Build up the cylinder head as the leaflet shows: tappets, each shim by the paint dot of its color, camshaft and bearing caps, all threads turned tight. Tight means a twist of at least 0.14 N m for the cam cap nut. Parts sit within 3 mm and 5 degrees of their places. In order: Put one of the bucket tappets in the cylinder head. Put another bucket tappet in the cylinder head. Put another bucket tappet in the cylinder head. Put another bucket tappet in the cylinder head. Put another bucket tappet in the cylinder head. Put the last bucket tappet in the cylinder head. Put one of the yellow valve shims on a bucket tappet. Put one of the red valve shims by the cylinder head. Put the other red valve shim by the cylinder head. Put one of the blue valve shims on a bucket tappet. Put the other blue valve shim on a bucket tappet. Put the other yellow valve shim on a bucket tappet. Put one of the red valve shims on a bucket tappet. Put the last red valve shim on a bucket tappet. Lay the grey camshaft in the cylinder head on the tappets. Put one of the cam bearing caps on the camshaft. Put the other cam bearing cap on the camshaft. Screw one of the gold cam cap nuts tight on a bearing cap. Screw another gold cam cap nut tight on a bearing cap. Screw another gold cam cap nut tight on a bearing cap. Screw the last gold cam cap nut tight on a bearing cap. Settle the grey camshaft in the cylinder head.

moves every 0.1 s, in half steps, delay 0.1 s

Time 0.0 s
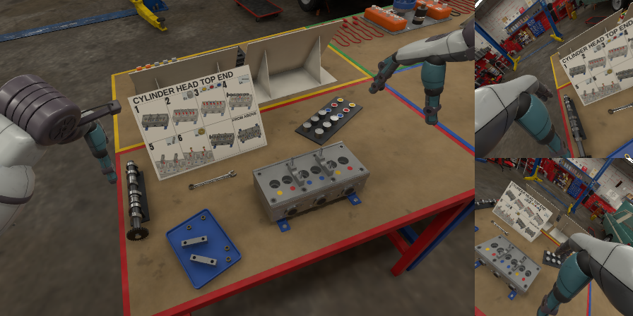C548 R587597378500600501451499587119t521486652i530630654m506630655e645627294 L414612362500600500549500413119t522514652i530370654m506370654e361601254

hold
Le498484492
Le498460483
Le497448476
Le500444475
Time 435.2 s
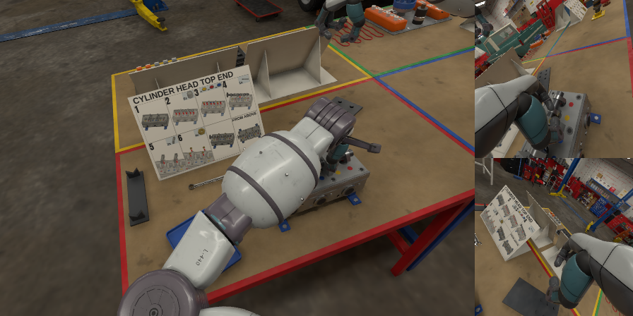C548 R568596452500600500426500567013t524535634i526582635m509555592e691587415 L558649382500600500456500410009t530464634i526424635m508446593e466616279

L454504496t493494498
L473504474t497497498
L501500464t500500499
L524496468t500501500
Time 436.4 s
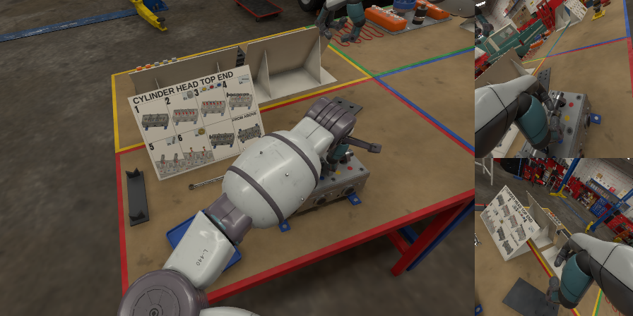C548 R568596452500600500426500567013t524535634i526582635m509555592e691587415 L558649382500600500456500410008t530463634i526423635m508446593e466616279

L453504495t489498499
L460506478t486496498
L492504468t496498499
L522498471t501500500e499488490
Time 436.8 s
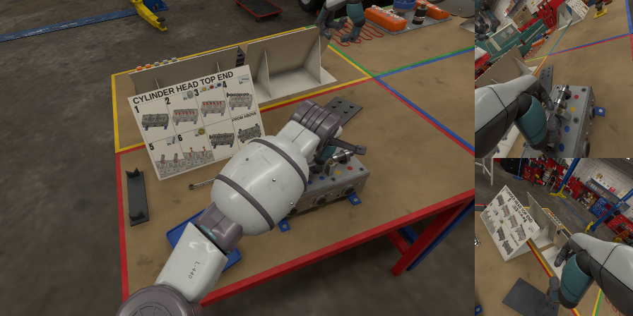C548 R568596453500600500425500567013t524535634i526582635m509555592e691588415 L550649380500600500457500410006t523461633i526423635m508446593e464618272

L539496478e503486506
L548500487e506494522
L547504505e511498538
L526502528i501506498e514496542
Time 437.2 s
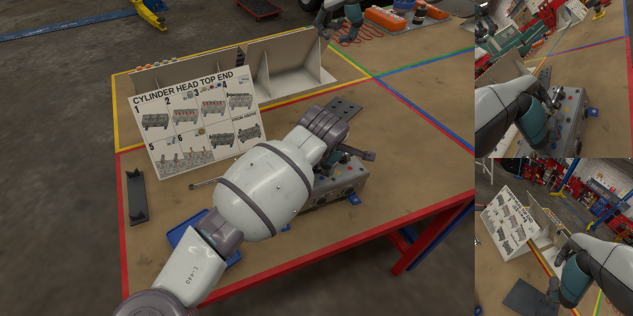C548 R568596453500600500426500567013t524535634i526582635m509555592e691588415 L557649377500600500457500410007t524461633i526421636m508446593e465616275

L500500534i500501499e510498528
L477504531e502504508
L464500521i500499500
L454502514t494498500
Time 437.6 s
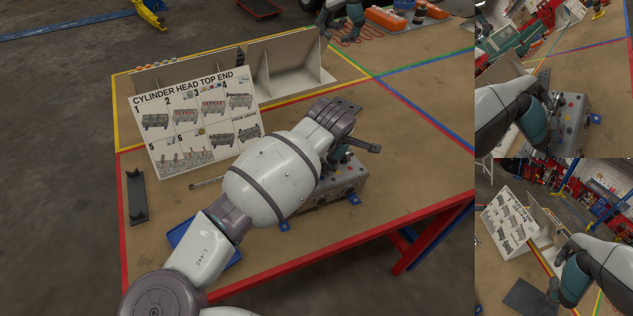C548 R568596452500600500426500567013t524535634i526582635m509555592e691588415 L558649382500600500456500410008t532463633i526423635m508446593e466616278

L453504495t489497499
L457504479t485497499
L489504469
L522500468t500500499
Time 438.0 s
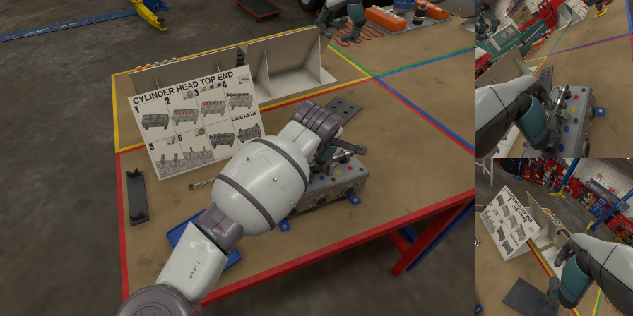C548 R568596453500600500426500567013t524535634i526582635m509555592e691588415 L550649380500600500457500410006t524461633i526423635m508446593e464617272

L539496478t502501500
L550498488e506486519
L559500505i501503499
L565500519
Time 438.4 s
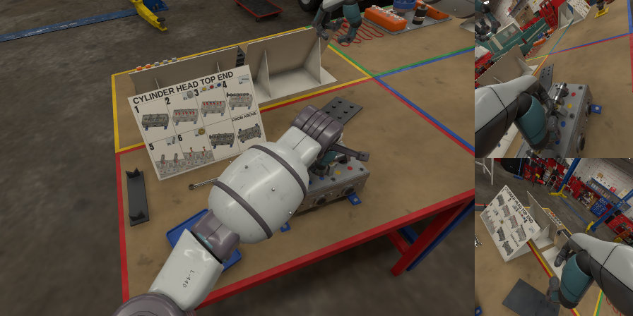C548 R566596453500600500425500567013t524535634i526582635m509555592e690588415 L551649377500600501459501409007t524461633i526422636m508446593e464616271

L551496523i500498500
L534494521i499493501
L506494519i499493502
L471500512t502495499i499498501
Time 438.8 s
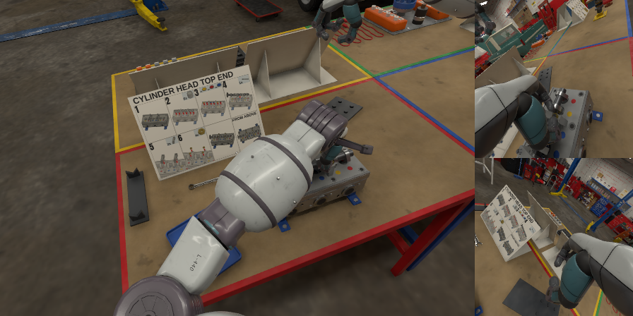C548 R568596452500600500426500567013t524535634i526582635m509555592e691587415 L556649382501600500457500410010t522465635i527424635m508446593e466617278

L463506493t502493496
L471504473t501494497e490496463
L498500465t500499499
L524498468
